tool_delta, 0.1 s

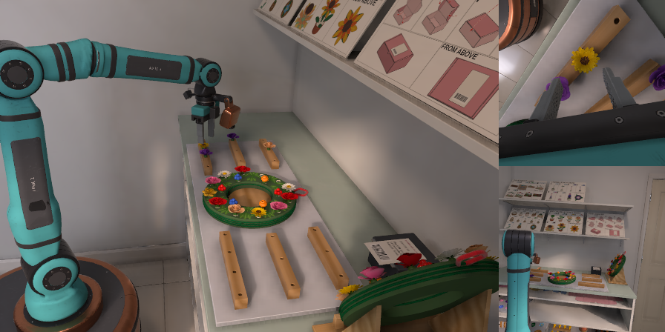R -126 566 1301, 0 100 0, 42 0 91, 58. Base. Camera 1499, 2 46 89, 100 -4 0

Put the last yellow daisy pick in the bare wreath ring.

R514508502500501511500 B500500500
